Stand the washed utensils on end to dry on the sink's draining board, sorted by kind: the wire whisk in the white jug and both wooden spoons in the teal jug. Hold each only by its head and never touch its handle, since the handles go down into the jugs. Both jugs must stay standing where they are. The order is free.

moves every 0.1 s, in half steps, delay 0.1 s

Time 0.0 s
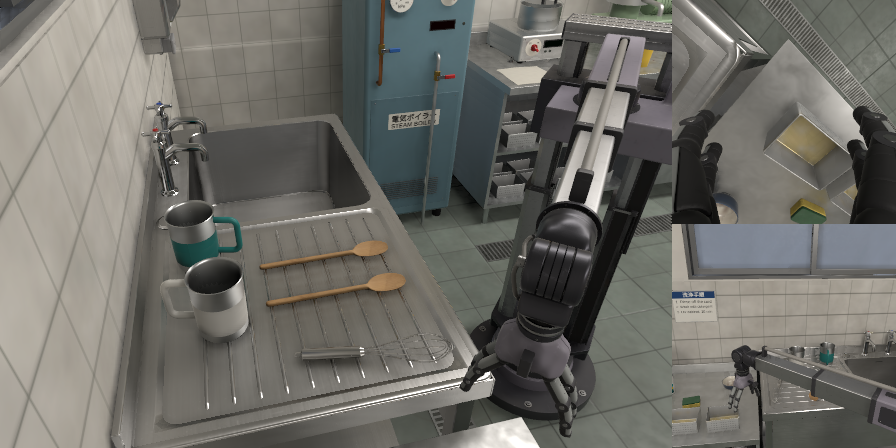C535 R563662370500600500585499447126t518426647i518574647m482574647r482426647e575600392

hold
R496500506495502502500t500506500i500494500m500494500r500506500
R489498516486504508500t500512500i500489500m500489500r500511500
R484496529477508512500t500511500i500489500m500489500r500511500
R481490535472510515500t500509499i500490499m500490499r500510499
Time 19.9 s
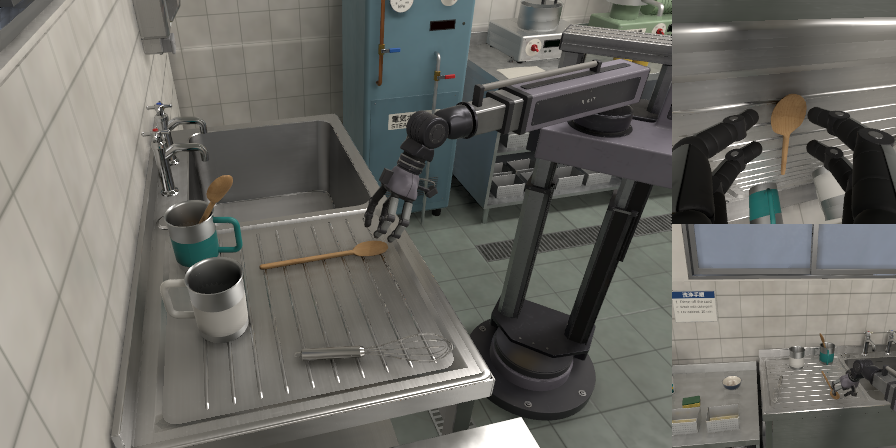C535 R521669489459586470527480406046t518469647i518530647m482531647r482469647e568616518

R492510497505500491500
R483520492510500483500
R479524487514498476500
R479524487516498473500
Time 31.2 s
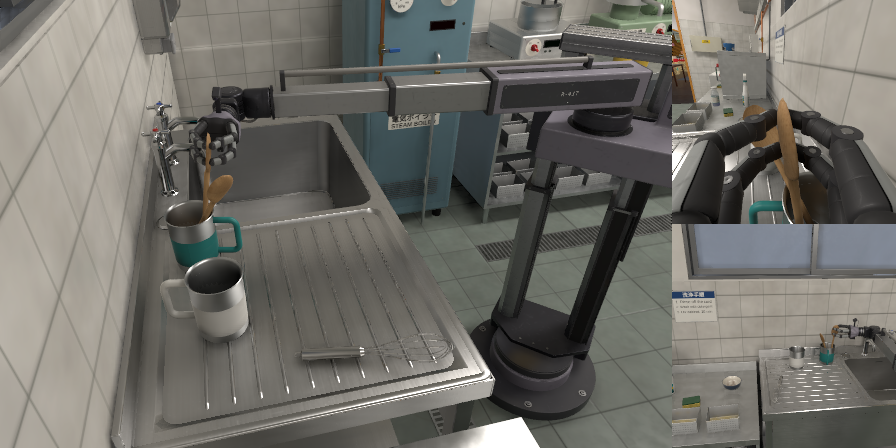C535 R431616485497501400400493503000t519490644i518504643m482508644r482493644e457616549

Rt500506498i500490495m500488495r500511496
Rt500499500i500501500m500501500r500500501
Rt500499500r500499500
Rt500499499i500501499m500501499r500499499
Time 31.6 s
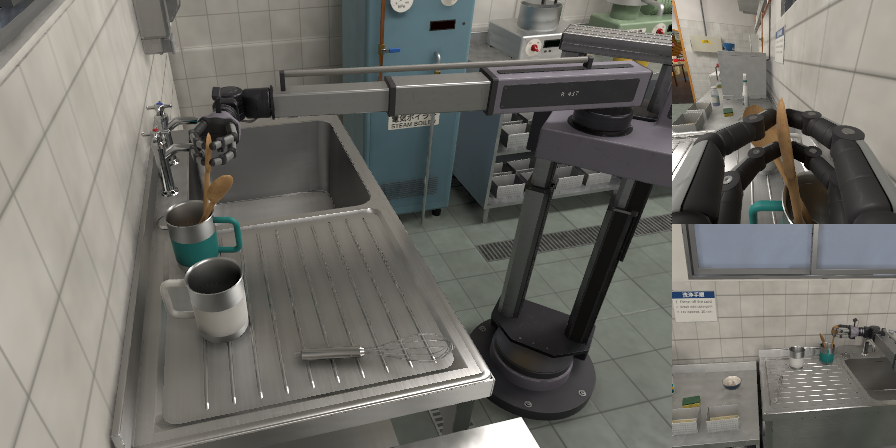C535 R431616485497502400400493503002t519488645i518506644m482510645r482491645e457616549

R499502498t500498500i500502500m500501500r500499499
Rt500494500i500508501m500507500r500493500
Rt500486501i500519502m500516501r500483501
Rt500481501i500523502m500520501r500479501
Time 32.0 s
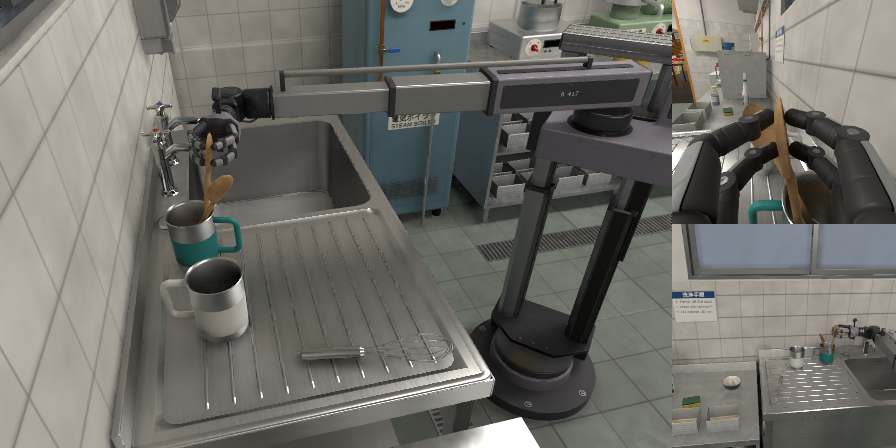C535 R431617485497502400400493503011t519483645i518511644m482514645r482487645e457616549

Rt500484501i500520502m500518501r500482501
Rt500492501i500513501m500511501r500489501
Rt500497501
hold
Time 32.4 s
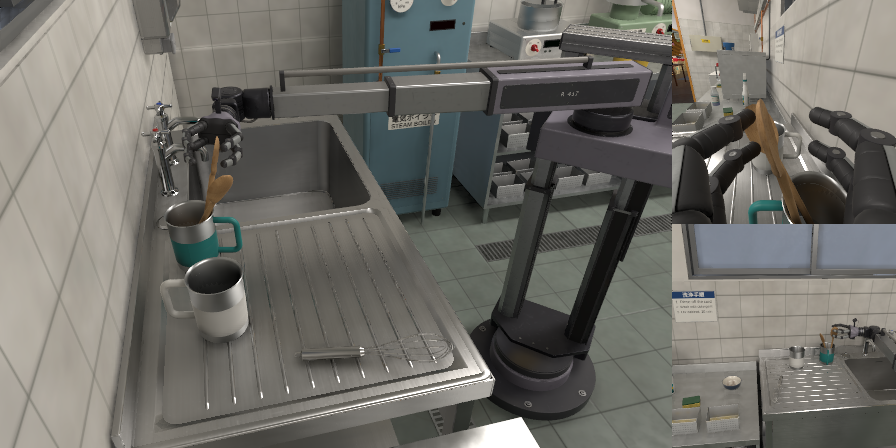C535 R431617485497502400400493503052t519466646i518534646m482534646r482466647e457616549

Rm500501500
Rr500499500
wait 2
R514500527
R531502554501500502500
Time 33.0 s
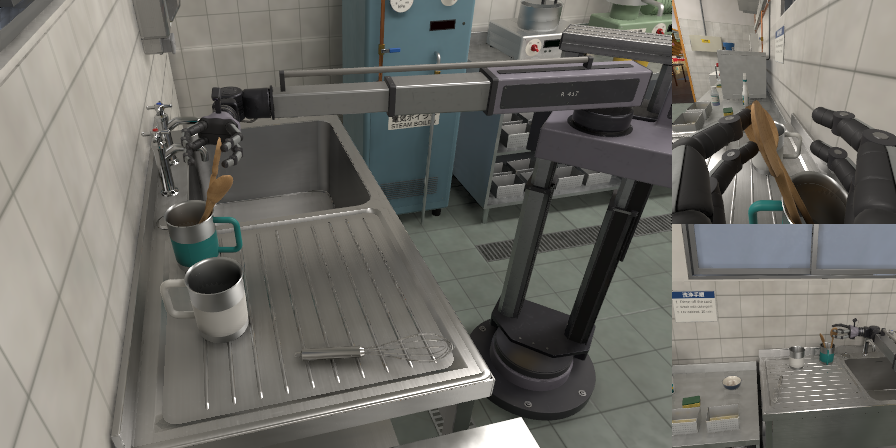C535 R431617485497502400400493503053t519465647i518534646m482535647r482465647e457616549

R554506568503500507500
R571514560507498515500
R587522538510496522500
R594528515515492528500t500497500i500503500m500503500r500497500
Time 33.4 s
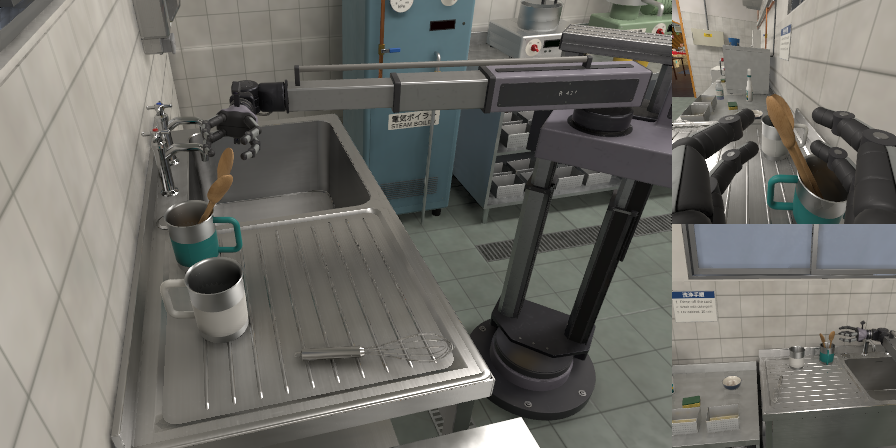C535 R441618497497504400401487502053t519465647i518534646m482535647r482465647e467616559

R595532493516492530500t500492500i500508500m500508500r500492500
R592534476517492532500i500508500m500508500
R589536465517490532500
R583536456517490532500
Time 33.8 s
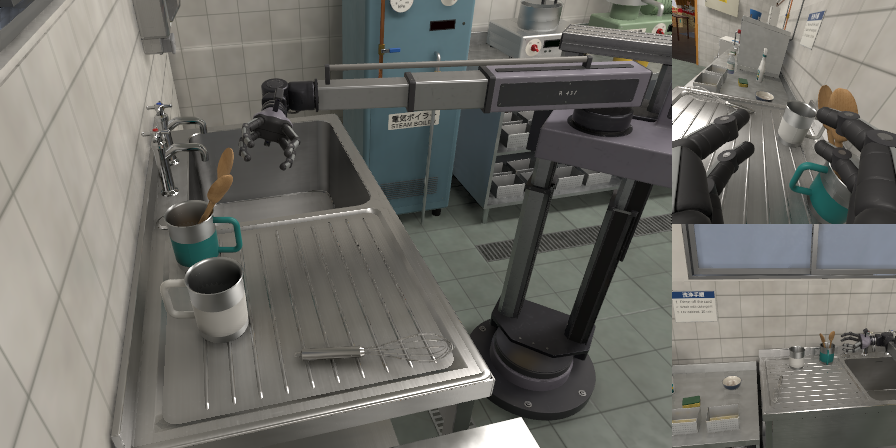C535 R461625497500515401406466495066t519459647i518540646m482540647r482459647e486616559

R578536445516490530500
R575536438518490529500
R570536431517490528500
R569534428515490528500
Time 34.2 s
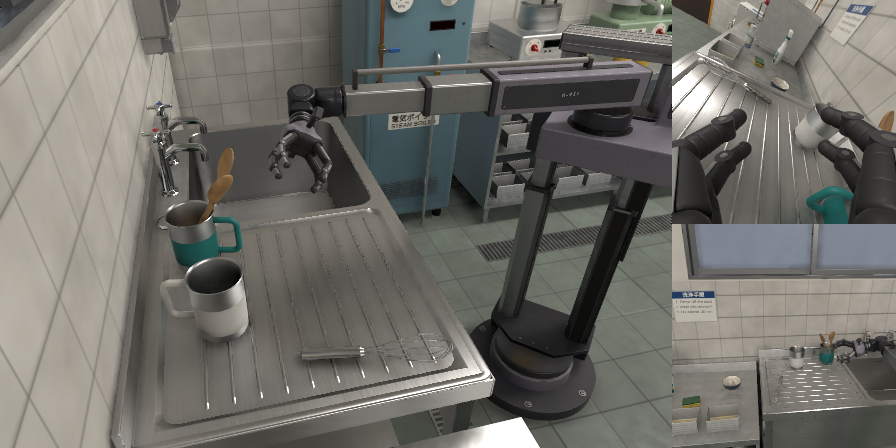C535 R479633485502528404417446482069t519457647i518543646m482543646r482458647e502616547

R567532424515490528500
R564532423517492528500
R562530424517492528500
R564530423517490528500
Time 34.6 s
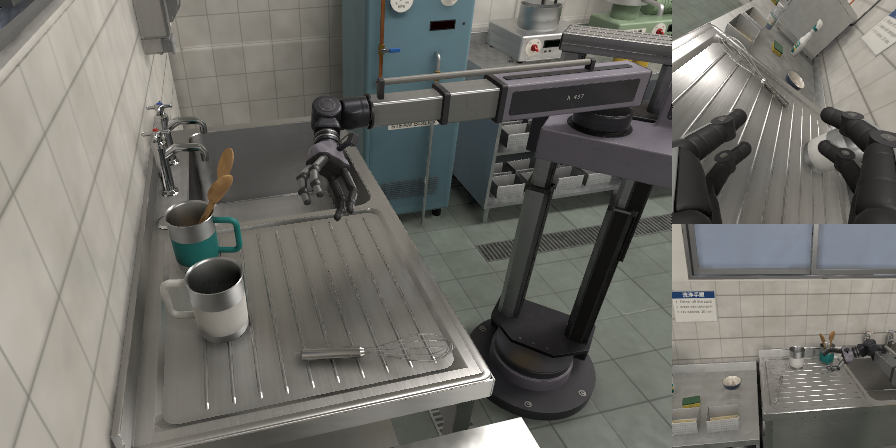C535 R495641467501541409434432469069t519457647i518543646m482543646r482458647e520616527

R565530420518488529500
R565528420518488529500
R563528421518490529500
R563526421517490528500
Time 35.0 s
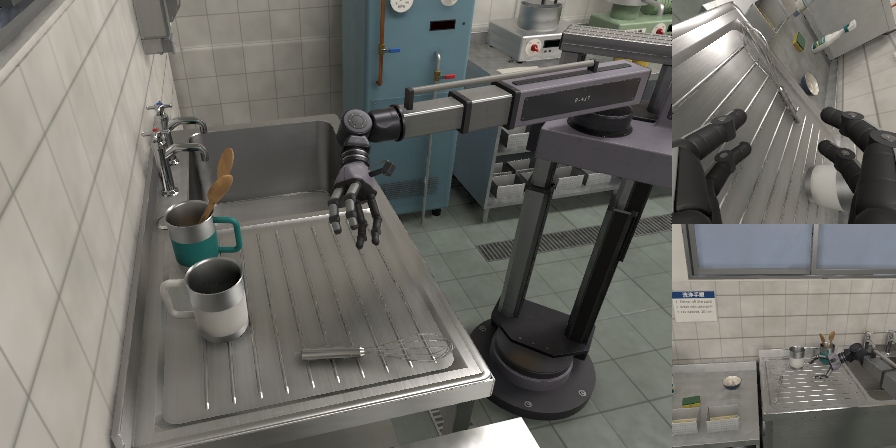C535 R507647452499551414451425457069t519457647i518543646m482543646r482458647e531616514

R564526419517488528500
R564526419518488529500
R564524417518488531500
R561522420518488529500
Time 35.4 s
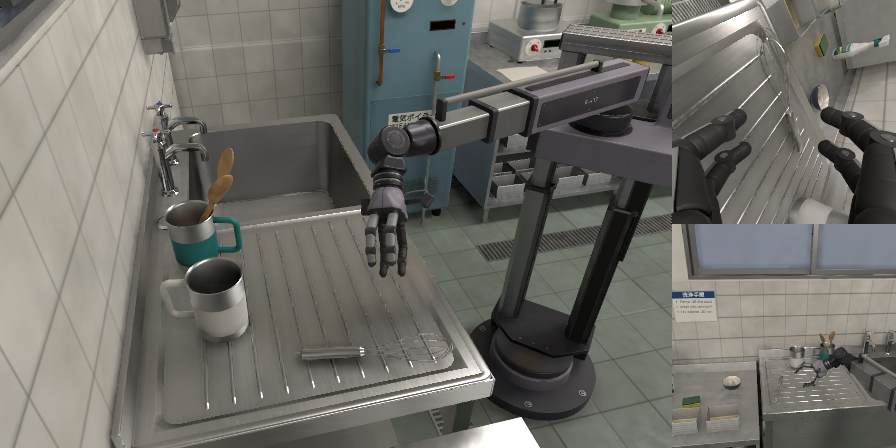C535 R521653435494561421472423443069t519457647i518543646m482543646r482458647e547616496

R561520420517488528500
R559518421515488528500
R554514430513488525500
R543510444511490519500
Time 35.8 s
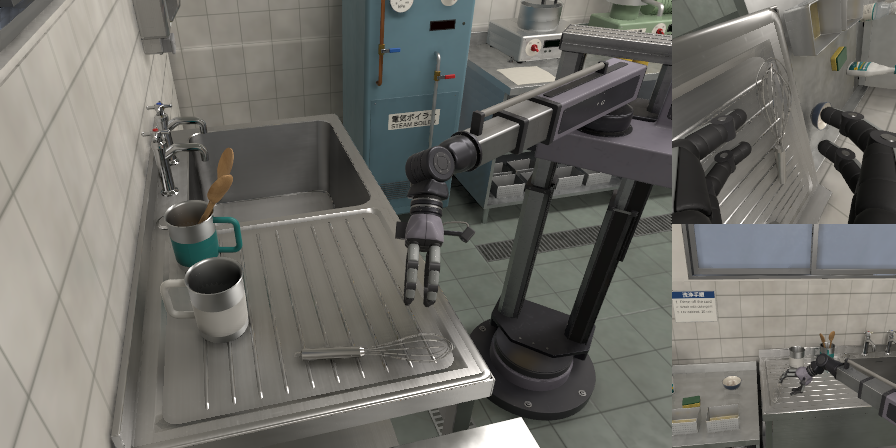C535 R534657418486568428494427432069t519457647i518543646m482543646r482458647e562616478

R523504468508494512500
R509502490
hold
hold
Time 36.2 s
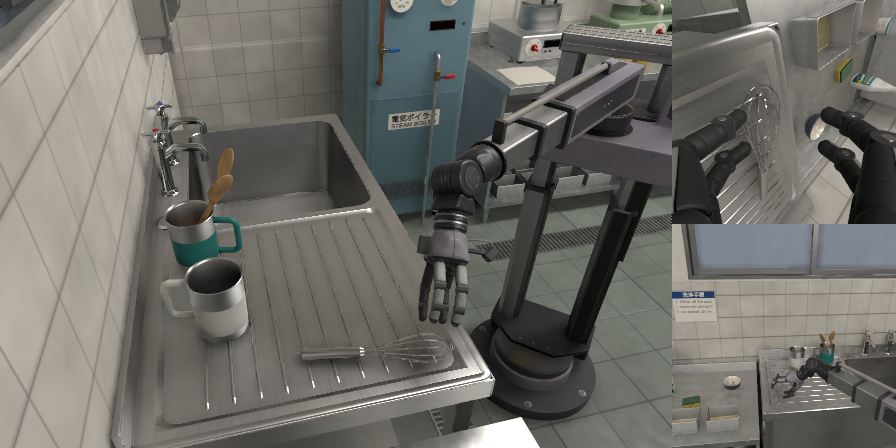C535 R540659410483571431504431428069t519457647i518543646m482543646r482458647e569616469

hold
R500508500e498510501
R500520500e498520501
R500526500e500524500
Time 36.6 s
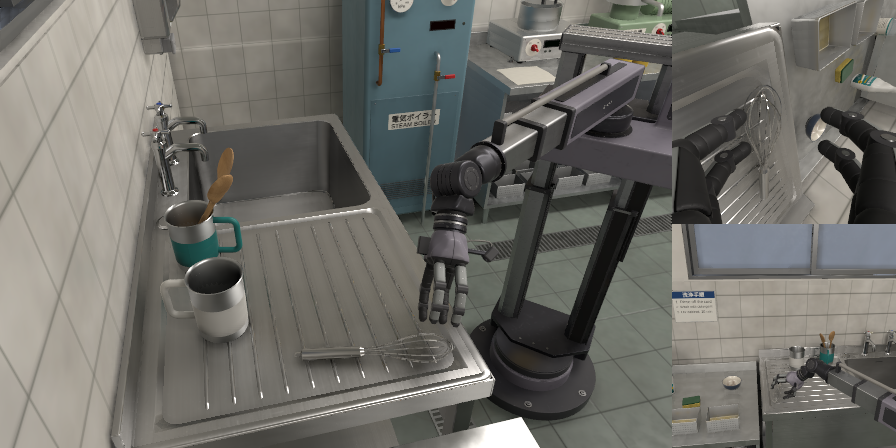C535 R540661410483570431504431428069t519457647i518543646m482543646r482458647e569618470

R500516500e500516500
hold
hold
hold
R492512492508496492500
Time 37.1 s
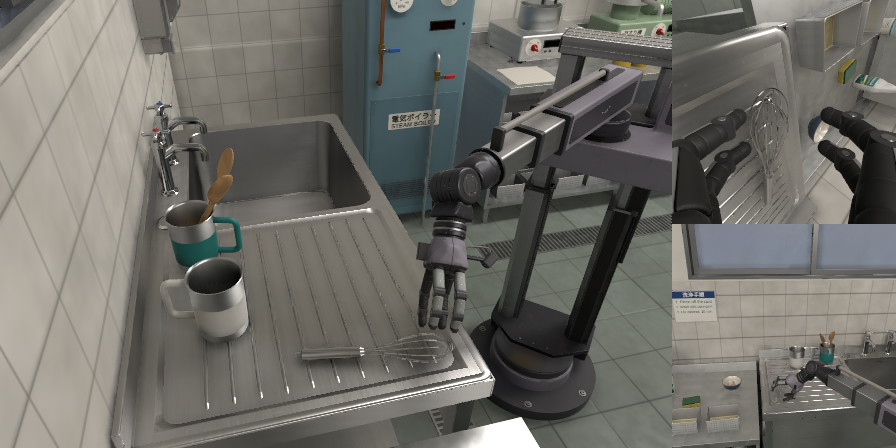C535 R540663410483570431504431428069t519457647i518543646m482543646r482458647e569620470

R485524487516494486500
R480530480519494485500
R483530481521496484500
R486524482519500485500
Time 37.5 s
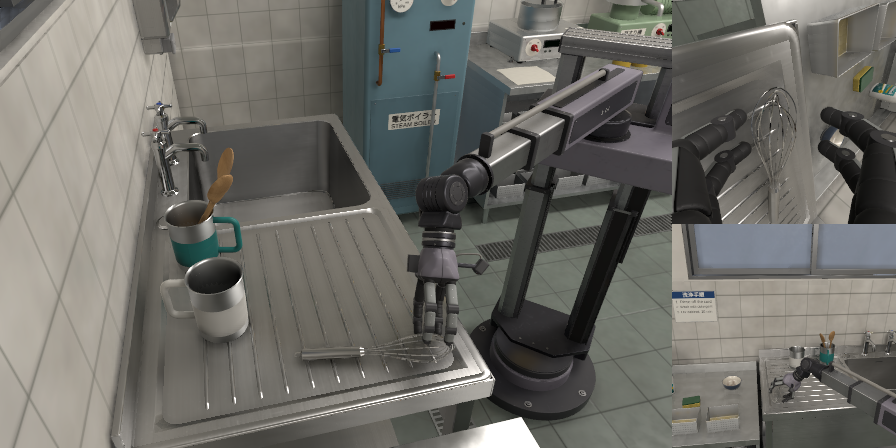C535 R537668407492579439501438421069t519457647i518543646m482543646r482458647e562620463

R489520485517500488500
R494510492510500493500
hold
R501500502
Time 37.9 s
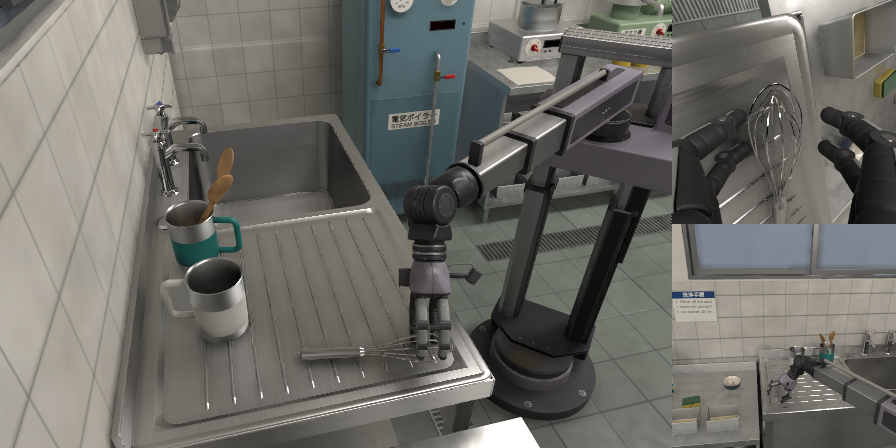C535 R535671405498585447497447415069t519457647i518543646m482543646r482458647e555619455

hold
Rt500503500i500497500m500497500r500503500
Rt500505500i500495500m500495500r500505500
Rt500505500i500495500m500495500
Rt500505500i500495500m500495500r500505500
